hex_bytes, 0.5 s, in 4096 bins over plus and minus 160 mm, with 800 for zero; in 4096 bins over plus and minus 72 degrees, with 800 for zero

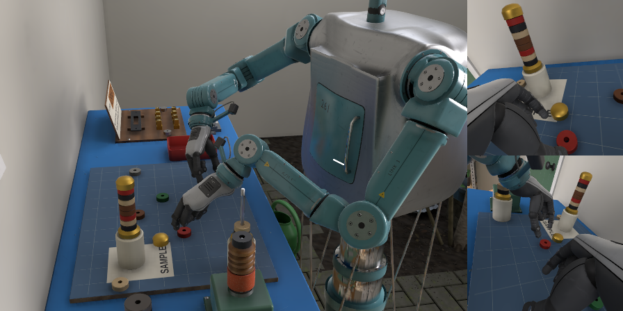R -51 618 1174, 36 91 -22, -52 -1 -85, 31, tips 15 15 124, 15 79 125, 6 44 74. L -95 635 1001, -31 91 28, 68 0 74, 31, tips 15 -15 124, 16 -78 125, 6 -43 74. Base. Camera 696, 1 42 91, 100 -1 0

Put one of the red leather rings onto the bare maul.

5B84DC839800800800AC380080080080080080080080080080683986F80D8007E9AC7800800800800800800800800800800800800
